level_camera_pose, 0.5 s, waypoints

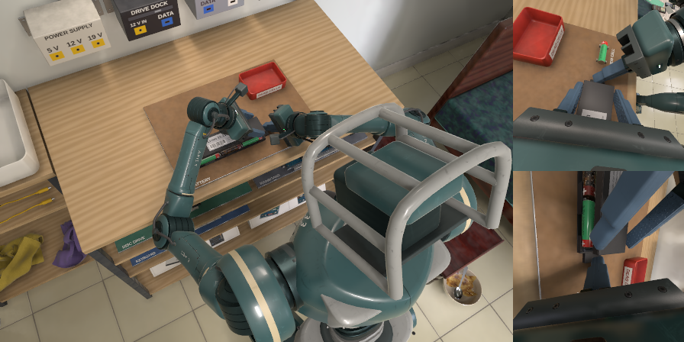R 84 919 623, -53 72 45, -55 -70 46, 0. L 44 882 602, 62 72 33, 47 0 -88, 56. Base. Camera 1751, 5 89 46, 100 -6 0
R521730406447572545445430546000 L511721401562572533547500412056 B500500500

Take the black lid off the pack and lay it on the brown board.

R522728406449575543443433548001 L501721408562572533547500412045
